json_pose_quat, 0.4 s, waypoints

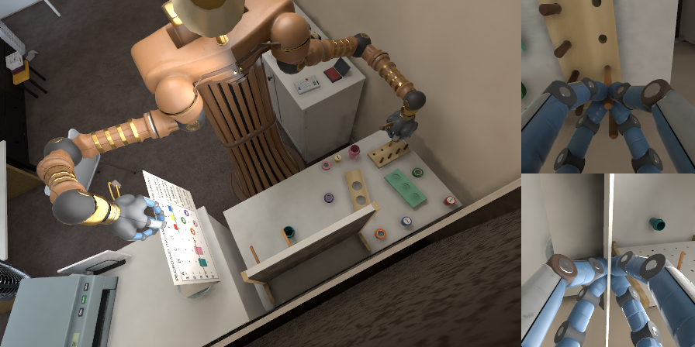R 440 -495 1351, 1 21 -98, 75 65 15, 3, tips 0 -11 178, 12 0 178, 0 12 179, -11 0 178. L 455 599 878, 0 0 -100, -83 -56 0, 7, tips 0 13 179, 13 0 179, 0 -14 179, -14 0 179. Base. Camera 854 -187 2141, -43 7 -90, 48 86 -17
{"right": {"position": [0.440, -0.495, 1.351], "rotation": [0.039, -0.407, -0.907, -0.100], "gripper": 0.003, "thumb": [0.000, -0.011, 0.178], "index": [0.012, 0.000, 0.178], "middle": [0.000, 0.012, 0.179], "ring": [-0.011, 0.000, 0.178]}, "left": {"position": [0.455, 0.599, 0.878], "rotation": [0.000, 0.883, -0.469, -0.002], "gripper": 0.007, "thumb": [0.000, 0.013, 0.179], "index": [0.013, 0.000, 0.179], "middle": [0.000, -0.014, 0.179], "ring": [-0.014, 0.000, 0.179]}, "base": [0.000, 0.000, 0.000]}

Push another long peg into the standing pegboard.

{"right": {"position": [0.440, -0.495, 1.352], "gripper": 0.000, "thumb": [0.001, 0.007, 0.167], "index": [-0.007, -0.011, 0.165], "middle": [-0.010, -0.005, 0.168], "ring": [0.009, 0.006, 0.165]}, "left": {"position": [0.470, 0.591, 0.952], "rotation": [-0.035, 0.876, -0.480, 0.022], "gripper": 0.000, "thumb": [0.000, 0.009, 0.177], "index": [0.006, 0.000, 0.176], "middle": [0.000, -0.007, 0.176], "ring": [-0.007, 0.000, 0.175]}}
